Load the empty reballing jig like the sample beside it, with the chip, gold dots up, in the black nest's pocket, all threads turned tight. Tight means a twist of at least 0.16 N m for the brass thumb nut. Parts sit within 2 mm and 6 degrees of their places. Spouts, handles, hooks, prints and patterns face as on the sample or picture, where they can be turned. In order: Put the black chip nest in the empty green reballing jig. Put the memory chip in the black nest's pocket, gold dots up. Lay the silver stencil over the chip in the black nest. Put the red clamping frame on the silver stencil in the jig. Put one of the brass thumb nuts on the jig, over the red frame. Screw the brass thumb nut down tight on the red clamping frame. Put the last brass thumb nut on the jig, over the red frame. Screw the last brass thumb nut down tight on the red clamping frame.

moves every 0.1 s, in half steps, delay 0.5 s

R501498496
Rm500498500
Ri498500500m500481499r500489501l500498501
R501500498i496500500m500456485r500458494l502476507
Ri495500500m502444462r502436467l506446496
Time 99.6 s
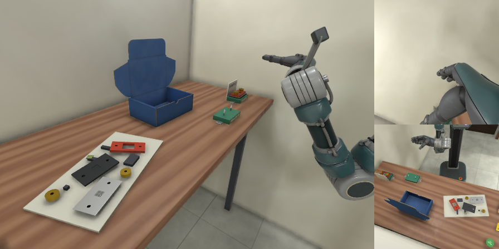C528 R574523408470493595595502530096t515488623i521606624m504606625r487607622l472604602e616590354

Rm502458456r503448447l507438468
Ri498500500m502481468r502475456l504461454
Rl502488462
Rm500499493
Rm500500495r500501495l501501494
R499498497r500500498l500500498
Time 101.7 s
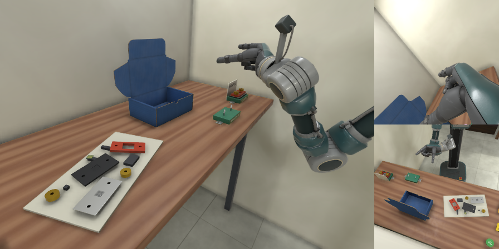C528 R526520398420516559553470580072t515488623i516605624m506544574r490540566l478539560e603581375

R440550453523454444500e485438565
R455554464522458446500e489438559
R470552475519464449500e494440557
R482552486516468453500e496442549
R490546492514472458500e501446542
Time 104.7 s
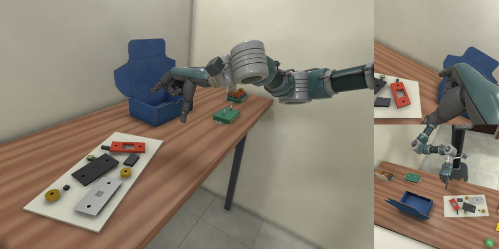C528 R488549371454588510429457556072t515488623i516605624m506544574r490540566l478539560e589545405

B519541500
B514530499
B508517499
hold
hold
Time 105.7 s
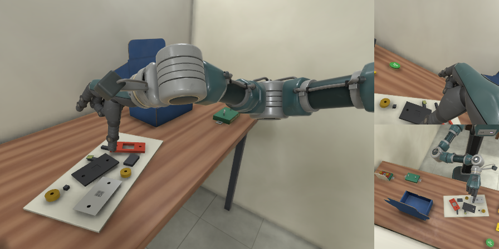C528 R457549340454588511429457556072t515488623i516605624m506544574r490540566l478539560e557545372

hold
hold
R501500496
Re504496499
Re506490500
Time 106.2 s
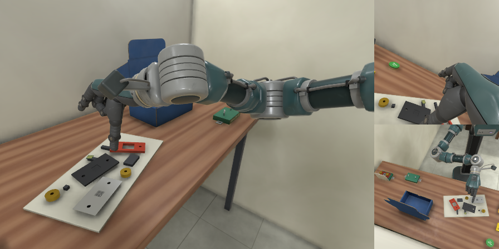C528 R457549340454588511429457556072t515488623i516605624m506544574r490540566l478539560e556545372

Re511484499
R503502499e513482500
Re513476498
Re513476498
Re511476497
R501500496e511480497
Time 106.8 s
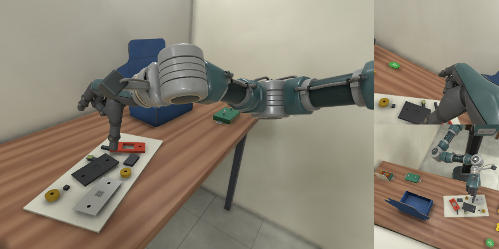C528 R457549340454588511429457556072t515488623i516605624m506544574r490540566l478539560e557543372

R501498496e509482499
Re506488500
hold
hold
hold
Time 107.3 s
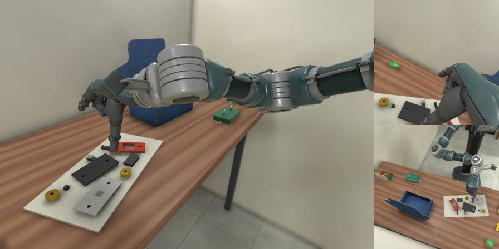C528 R457549340454588511429457556072t515488623i516605624m506544574r490540566l478539560e560538371

hold
hold
R501496496e504522487
Re508548469
Re511564455
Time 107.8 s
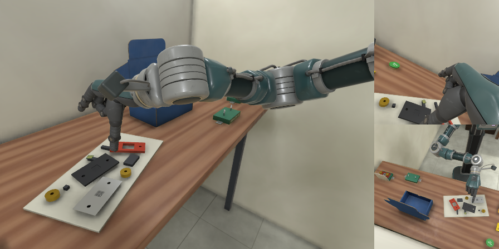C528 R457549340454588511429457556072t515488623i516605624m506544574r490540566l478539560e561536371

Re511564449
Re511562442
R501498496e508560437
Re506554437
Re504534457
hold
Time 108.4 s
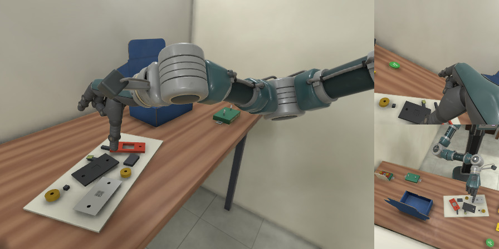C528 R457549340454588510429457556072t515488623i516605624m506544574r490540566l478539560e562544366

R502498501
hold
hold
R499502497501500498500
R491520501501498485500t500506501i499495501
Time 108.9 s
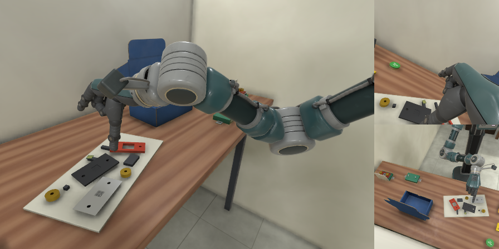C528 R457549340454588510429457556072t515488623i516605624m506544574r490540566l478539560e563557351

R483542507501496473500t500511501i499489501
R477554511499494464500t500511501i500488501
R475560511498494461500t500511500i500487496
R475558511500494460500t500510494i500493497
R478558510500494460500t500506497i500494494
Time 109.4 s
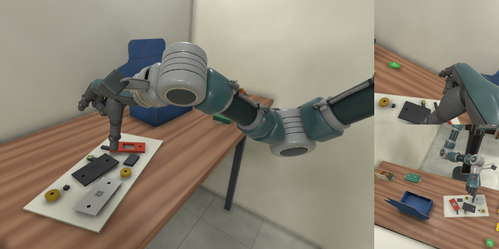C528 R457549340455589511429458556071t515488623i516605624m506544574r490540566l478539560e562557352

R478554510499494464500t500504494i500498497
R482548509499496470500t500503502i500496499m500500499l501500499
R490528505500496481500t500501499i500500499m501500500l501500500
R498510499t499500498
Rt497500496i500501498m500500501
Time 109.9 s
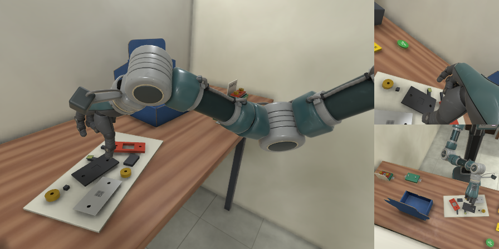C528 R452564343485599508416483552044t515506622i515587622m506544574r490540566l478539560e552551350

Rt500500497
hold
R498510499
R498528499
R498540499
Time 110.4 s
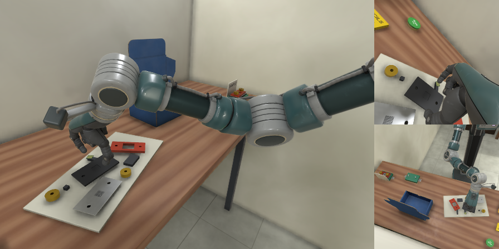C528 R449572345503600507413499549041t515508619i515585619m507544574r490540566l479539560e547548348

R500538500
R500532500
R503528499
R503518499
hold
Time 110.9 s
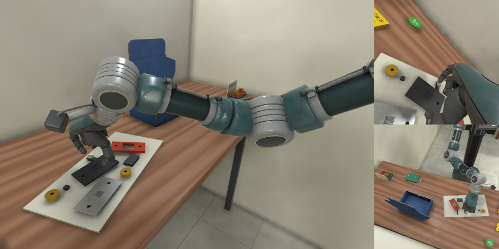C528 R449576345503600507413499550041t515508617i515585618m506544575r490540566l479539560e548550347

R500504500
hold
hold
R503506499t500502497i500497496
R503508499t500505492i500495492
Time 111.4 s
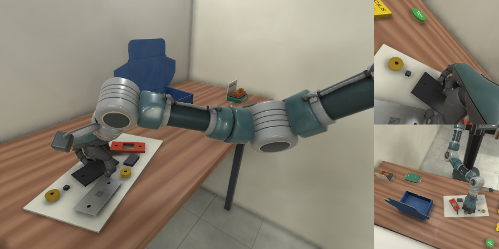C528 R449582345503600507413499549041t515508617i515585618m506544575r490540566l479539560e549551346

R503510499t500506493
R500506500t501506493i501496493
Rt500501501i500498501m500500499
Rt500503503i501495502m500500497r500500498l500500498
Rt500504503i501493502r500500497
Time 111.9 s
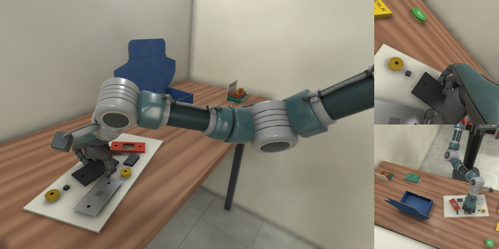C528 R449583345503600507413500549038t515510614i515582614m506544575r490540566l479539560e549551346

R503498499t500505501i501493500m500500497l501500497
R503490499t500506499i501493498m500500497r500500497
R503478499m500500497r500500497l501501497
R501464498m500500497
R499462497m500500497r500500497l500500498
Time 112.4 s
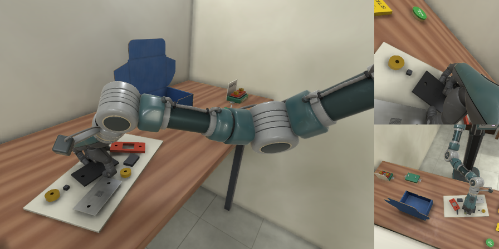C528 R448584346503600507413499550034t515513612i516580612m506544572r490540564l479539558e549551346

R501472496i500494499m500500497l500500498e493488508
R501488496m500500497r500501497l500500498
hold
Rm500500497r500501498l500501498
hold
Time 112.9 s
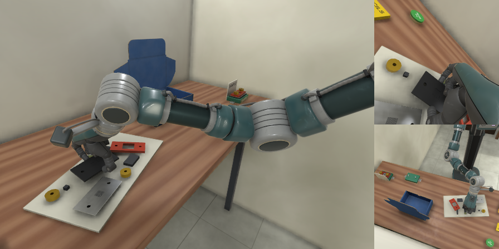C528 R448579346503600507413499550034t515513612i516580611m506544568r490540561l479540555e549551347

R506486502
R515464511m500501499r500501499l500501499
R534448530497500501500
R557446550
R575456567r499501499
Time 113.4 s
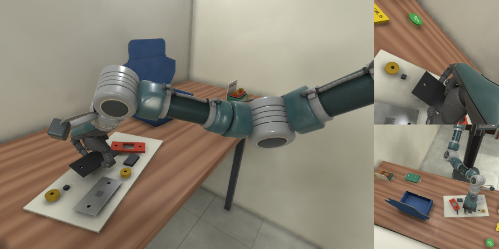C528 R448577346503600507413499549034t515513611i515580612m506544564r490541557l478541552e548549348

R581464573498502499500
R583472574
R583476574496500499500
R584482576e582488557
R584484576498500499500e586482553
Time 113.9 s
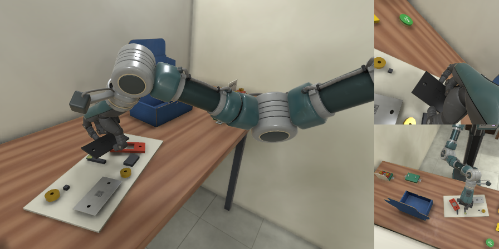C528 R459567355502600506413499549034t515513611i515580612m506545562r490542556l478542551e556549356

R584488576498502499500
R584490576
R586492577498500499500
R586494577498500499500
R586496577496500499500
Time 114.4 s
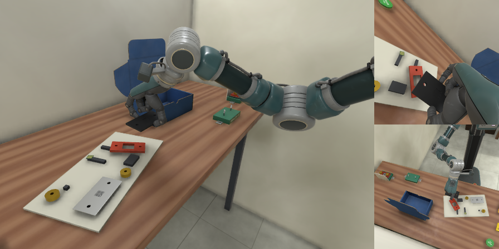C528 R480561374502600504413500550034t515513611i515580612m506545562r490543556l478542551e576547370

R586498577
R588498579498502499500
R588500577498502499500e587468505
R586504577e577478496
R586506577498500499500e566488490
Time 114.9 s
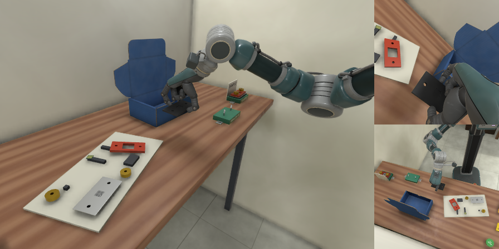C528 R501560394502600502413501550034t515513611i515580612m506545562r490543556l478542551e599540378

R586508577
R587512575498502499500
R584518572498502499500
R579526568
R562532554
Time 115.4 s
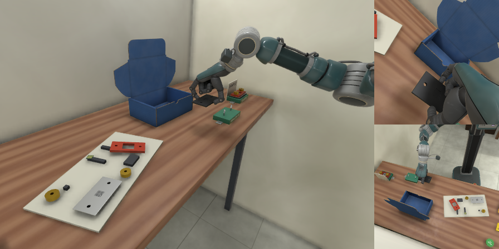C528 R523560413502600500414501550034t515513611i515580612m506545562r490543556l478542551e620533379

R538536531
R515530511
hold
hold
R501498496500500500500
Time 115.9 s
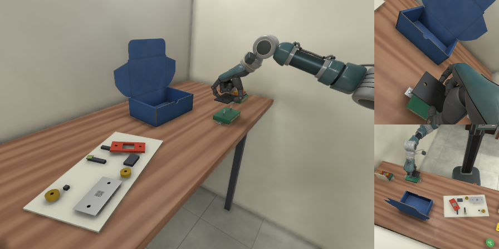C528 R542566431501600499414502551034t515513611i515580612m506545562r490543556l478542551e629535375

hold
R501500498
R499508504500498500500
R497516508501496503500
R497518508
R499516502
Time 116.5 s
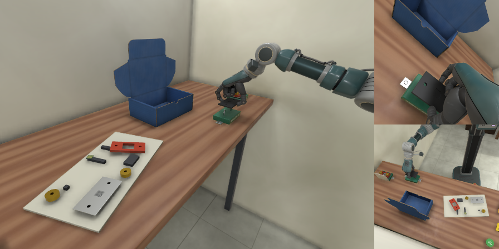C528 R544570433502600499414502551034t515513611i515580612m506545562r490543556l478542551e630536374

R501508498
hold
hold
R501500498498500499500
R501502498498498499500
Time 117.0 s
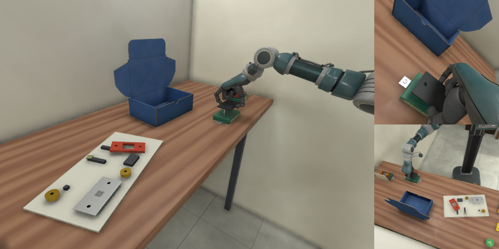C528 R544573435500600499413501549034t515513611i515580612m506545562r490543556l478542551e629537373

R500502500
R501502498
R501502498
R501502498
R501504498
hold
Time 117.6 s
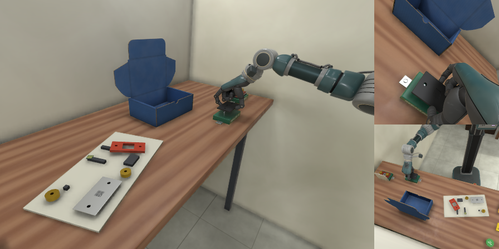C528 R544575435501600498413502549034t515513611i515580612m506545562r490543556l478542551e628537374

R503502497
hold
hold
hold
R501506498
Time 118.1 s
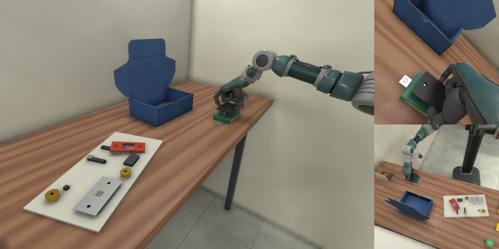C528 R543576435501600498413502549034t515513611i515580612m506545562r490543556l478542551e628538373

R501514496
R501520496
R499516496
R499510497
hold
hold
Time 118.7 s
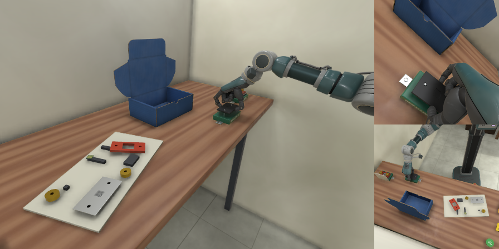C528 R544577435501600498413502549034t515513611i515580612m506545562r490543556l478542551e628538373

R501500496t500505499i501496499
R501496496t500502500i500499500
R501494496t500499501i500500501
R501492498t500499503i500501503
R501490498t500498504i500501504
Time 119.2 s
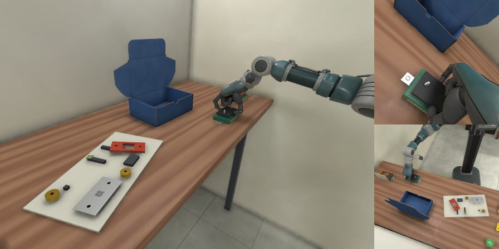C528 R543580435501600498413501549034t515513611i515580611m506545562r490543556l478542551e628539373

R501490498t500499504i500502505
R501490498t500496506i500505507m500500502r500499501l500499501
R501484498m500499506r501497503
R501466498i500505504m500498507r500498506l501498505
R501450498i500501501m500499507l501499504
R503460497m500500506r500500503l501498504
R501482496r500500502l500499505
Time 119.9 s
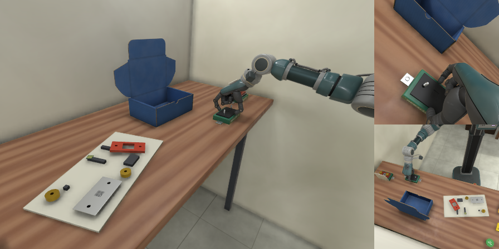C528 R543578435501600498413502549038t515510616i515582616m506545563r490543556l478542551e628538373

Rt500499500r500500502
R501498498m500500501r500500502
Rm500500501r500500502
R494486492505504504500t500504494i500495491r500500503
R482466479514510509500t501511486i501489486r500500502
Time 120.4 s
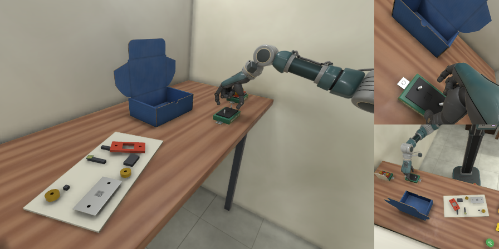C528 R543571435501600498413501548043t515507620i515587621m506543572r490540562l479539556e628536374

R466454463523514512500t501512487i501489488
R449456450528516518500t501510492i501490494
R437466441529518522500t501508498i501491499
R432476438527518526500t501504500i501495500
R431480435527516528500i500496500
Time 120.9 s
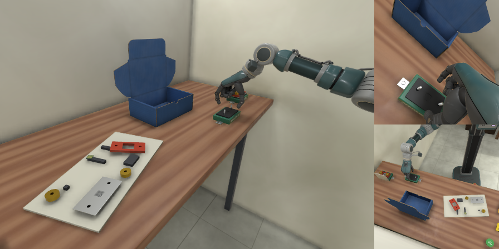C528 R542569434499600500413499550039t515509617i515583617m506543574r490540565l478539560e629537373

R431484435524516529500
R430486437519516532500t500501500
R432490438516514535500
R433494436513514536500t500502499i501497499m500500499r500500499l501501499
R431494435511512537500i500499500m500501500r500501500l501500500
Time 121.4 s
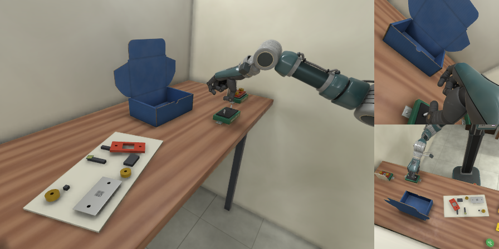C528 R528560423485596524424473559018t517523607i517569608m506543574r490540566l478539560e626549365

R427496434506512538500i500499499m500500499r500501500
R425498433502512539500t500501500i499501500m500500501r500500501
R419502431495512534500i500501500e416538398
R414502428485512527500e420518436
R414502429475512517500e423500483
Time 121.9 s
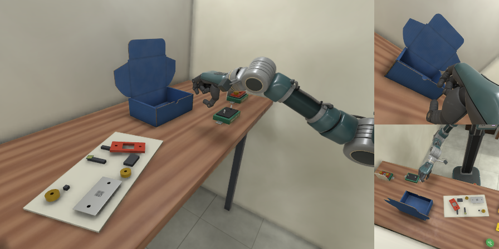C528 R510558408463584541445445563015t517525606i518566607m506543574r490540565l479539559e611568346

R414502434468512506500e420488518
R419504438464512494500e413476539
R423504441464512488500e407466547
R425508441466514482500e403458546
R426510444469514479500e398450542
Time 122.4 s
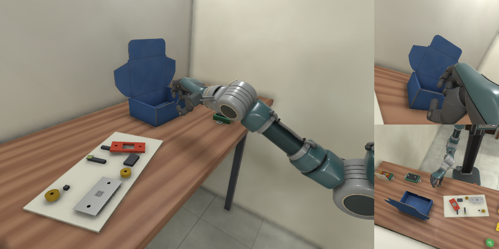C528 R491558394447573543467435569014t517526606i517567607m506544574r490540566l479539560e594576327

R426512444472516476500e396440535
R428514445473516474500e394432528
R428520445475518473500e394426514
R429524447478518472500e394428484
R430532450480518470500e395428455
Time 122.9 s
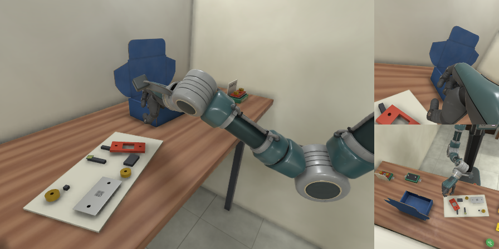C528 R468560377455586524475462589014t517526606i517567607m506544575r490540566l479539560e567567337

R434542451483518469500
R448548460487518470500
R467550472491514476500
R487540487495510484500e459448478
hold
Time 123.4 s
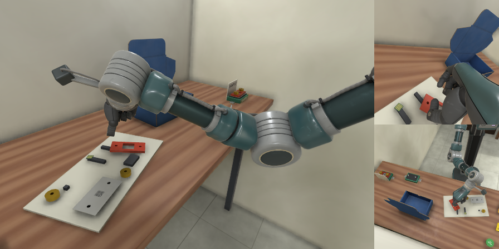C528 R450566363479597509484488598014t517526606i517567607m506544575r490540566l479539560e541550336

R502502501
hold
hold
R500514494500502500500
R500528494500506500500e491484497
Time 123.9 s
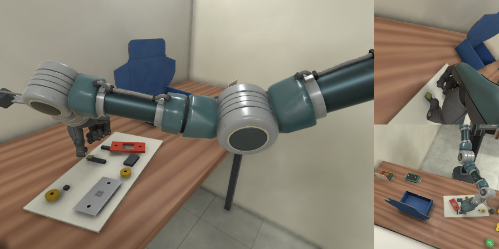C528 R441577355500600500495500600014t517526606i517567607m506544575r490540566l479539560e526536327

R502532494e491484501
R502522501e494488504
R503512499
hold
hold
